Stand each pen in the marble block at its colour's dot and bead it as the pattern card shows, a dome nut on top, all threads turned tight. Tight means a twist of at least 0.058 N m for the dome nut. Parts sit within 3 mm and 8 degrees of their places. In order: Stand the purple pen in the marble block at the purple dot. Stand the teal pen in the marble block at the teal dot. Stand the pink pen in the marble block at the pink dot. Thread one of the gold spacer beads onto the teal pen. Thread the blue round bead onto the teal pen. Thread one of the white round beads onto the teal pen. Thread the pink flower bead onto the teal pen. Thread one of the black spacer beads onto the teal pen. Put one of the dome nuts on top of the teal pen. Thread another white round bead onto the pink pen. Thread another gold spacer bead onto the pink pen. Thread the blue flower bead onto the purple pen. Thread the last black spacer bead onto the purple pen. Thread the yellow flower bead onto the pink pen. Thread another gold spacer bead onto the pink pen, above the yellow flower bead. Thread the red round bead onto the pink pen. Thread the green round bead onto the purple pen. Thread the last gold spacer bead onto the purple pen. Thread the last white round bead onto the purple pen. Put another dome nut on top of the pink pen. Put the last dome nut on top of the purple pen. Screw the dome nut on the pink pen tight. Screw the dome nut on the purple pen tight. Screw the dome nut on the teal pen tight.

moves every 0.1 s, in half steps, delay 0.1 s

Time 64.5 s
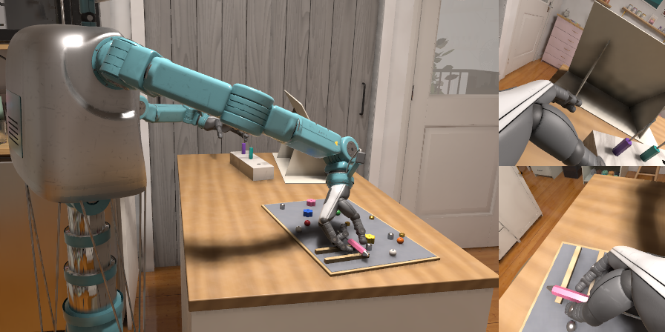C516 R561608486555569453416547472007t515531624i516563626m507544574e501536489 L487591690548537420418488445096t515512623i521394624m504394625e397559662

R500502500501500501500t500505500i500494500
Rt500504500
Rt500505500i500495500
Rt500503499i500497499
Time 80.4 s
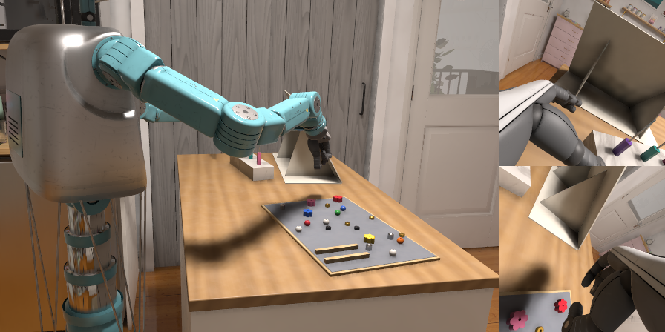C516 R559589563516598494550497586016t517524606i517567608m506543574e496546488 L487591690548537420418488445096t515512623i521394624m504394625e398559662

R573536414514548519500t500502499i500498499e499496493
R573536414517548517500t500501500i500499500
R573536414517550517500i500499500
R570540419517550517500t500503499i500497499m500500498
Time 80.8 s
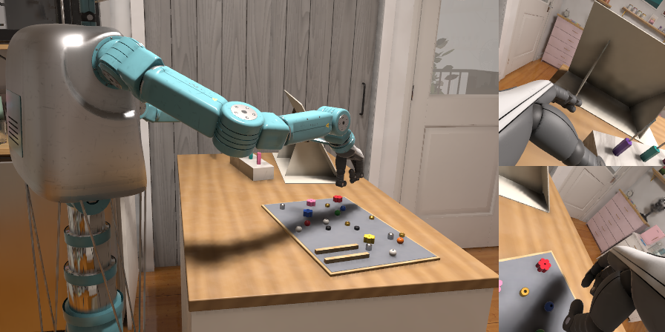C516 R574597545501600502578498563013t517527606i517566607m506543574e496546488 L487591690548537420418488445096t515512623i521394624m504394625e398559662

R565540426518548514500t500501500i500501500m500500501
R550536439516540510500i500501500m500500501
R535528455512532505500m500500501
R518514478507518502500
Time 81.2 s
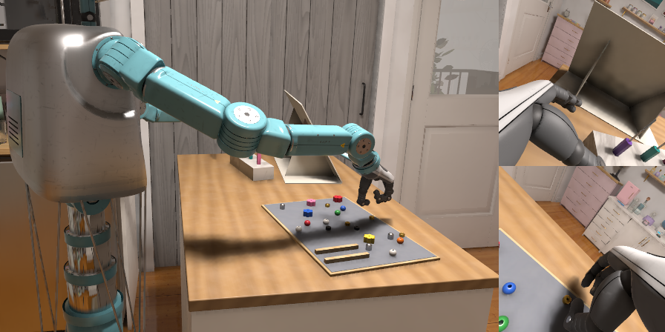C516 R585605532494599516593500536012t517528606i518566607m506543574e498547494 L487591690548537420418488445096t515512623i521394624m504394625e398559662

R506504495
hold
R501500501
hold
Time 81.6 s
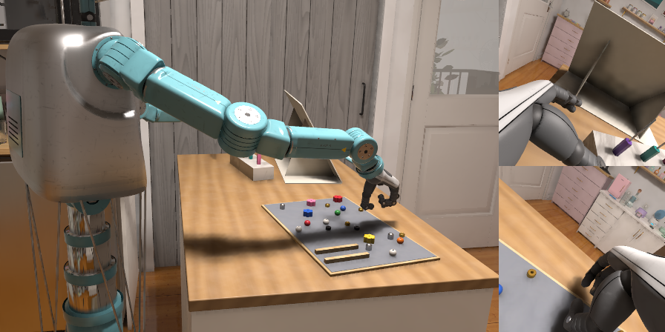C516 R586605531494598516594500534012t517528606i518566607m506543574e498547495 L487591690548537420418488445096t515512623i521394624m504394625e398559662

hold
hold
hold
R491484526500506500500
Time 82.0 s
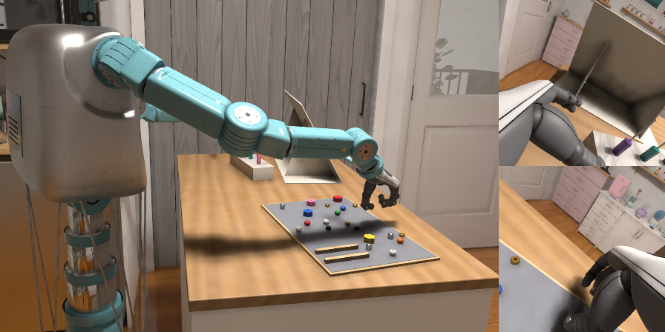C516 R586605532494598516594500534012t517528606i518566607m506543574e498547495 L487591690548537420418488445096t515512623i521394624m504394625e398559662

R482470556500512500500
R474476579499520501500
R472494589499524501500
R477518577501518501500
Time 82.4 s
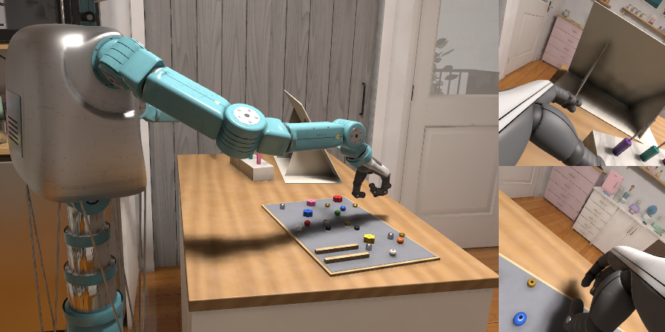C516 R581601546496599516598500521012t517528606i518566607m506543574e498549495 L487591690548537420418488445096t515512623i521394624m504394625e398559662

R486532550503510500500
R493526522
hold
R499500501
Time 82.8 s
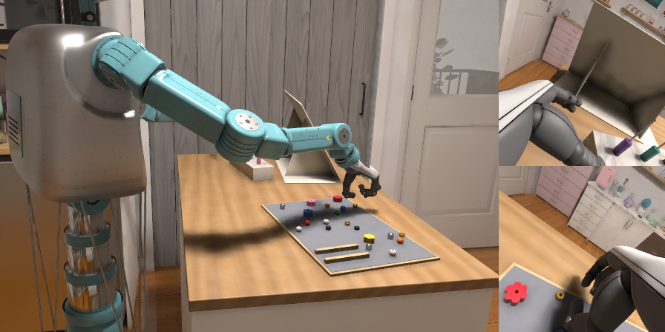C516 R579606553497598517599500517012t517528606i518566607m506543574e497551499 L487591690548537420418488445096t515512623i521394624m504394625e398559662

hold
R500502503
R498512515
R495522528
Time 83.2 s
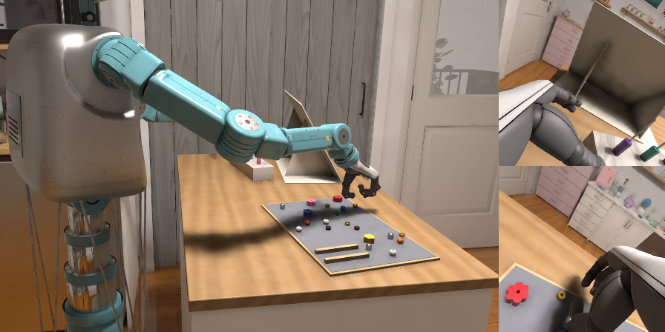C516 R579607554497598517599500517012t517528606i518566607m506543574e497552500 L487591690548537420418488445096t515512623i521394624m504394625e398559662

R496526525
R498526515
R500524506
R500520500
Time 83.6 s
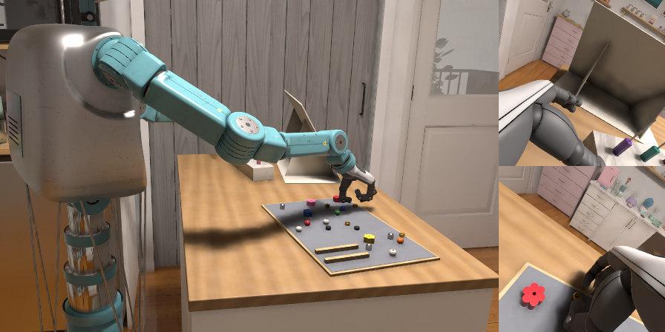C516 R578612558497598517599500517012t517528606i518566607m506543574e497554504 L487591690548537420418488445096t515512623i521394624m504394625e398559662

R499512499
hold
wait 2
Rt500505500i500496500
hold
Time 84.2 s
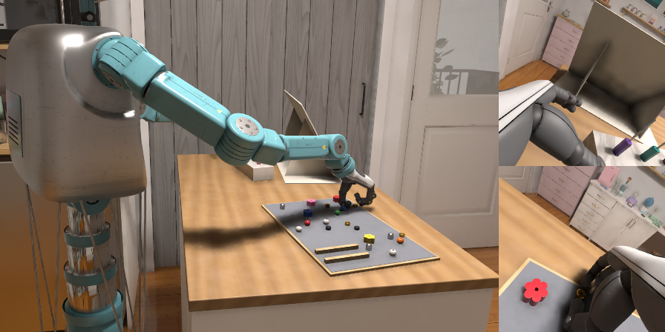C516 R578614558497598517599500517012t517528606i518566607m506543574e496555504 L487591690548537420418488445096t515512623i521394624m504394625e398559662

Ri500495500
Ri500495500
Rt500501500
Rt500501500i500495500
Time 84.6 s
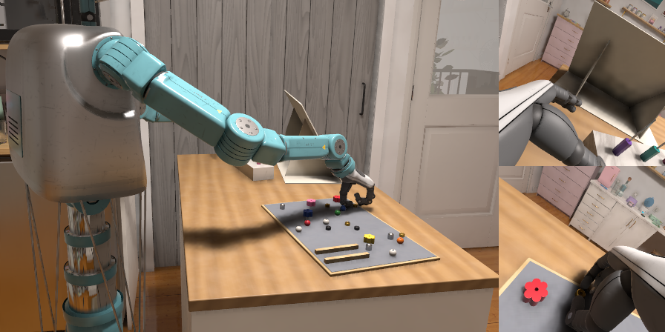C516 R578614558497598517599500517004t517533606i518560608m506543574e496555504 L487591690548537420418488445096t515512623i521394624m504394625e398559662

Rt500502500i500495500
Rt500503500
Rt500500499i500499499
Rt501502498i501497498m500500498
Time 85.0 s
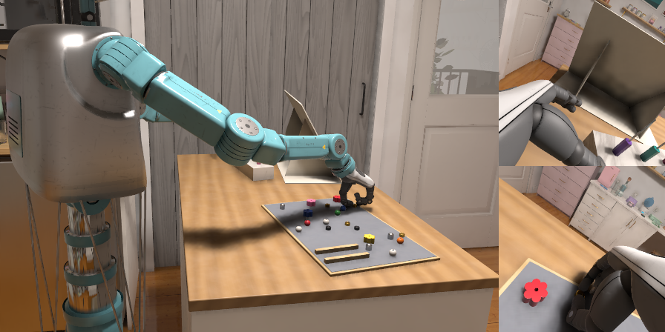C516 R578613558497598517599500517002t517534607i518558609m506543574e496555504 L487591690548537420418488445096t515512623i521394624m504394625e398559662

Rm500500497
Rt501504498i501496498m500500497
Rm500500497
Rt500502499i500498499m500500497
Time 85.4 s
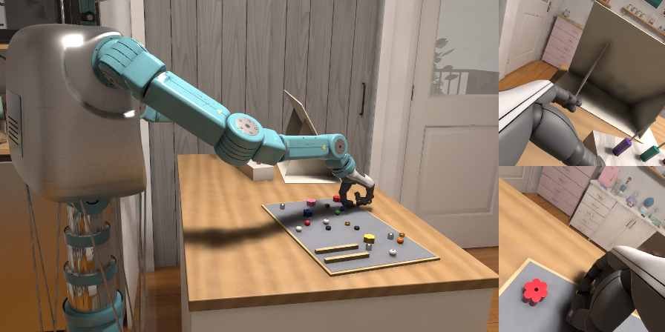C516 R578614558497598517599500517002t518534606i519557608m506543571e496555504 L487591690548537420418488445096t515512623i521394624m504394625e398559662

Rm500500497
R501496501
R501488501
R500470500
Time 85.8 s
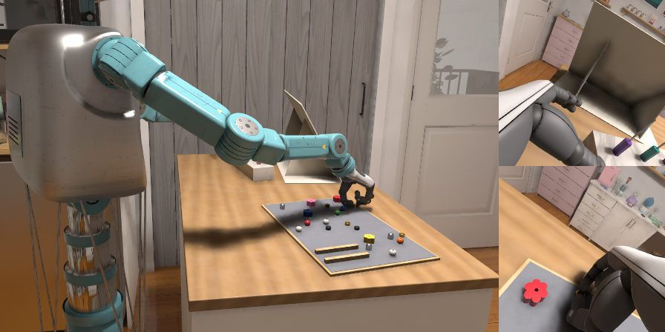C516 R578613558497598517599500517002t518534606i518558608m506543568e497554504 L487591690548537420418488445096t515512623i521394624m504394625e398559662

R500448500e510478481
R497426503500498500500
R495406507499494501500
R494394508499494501500
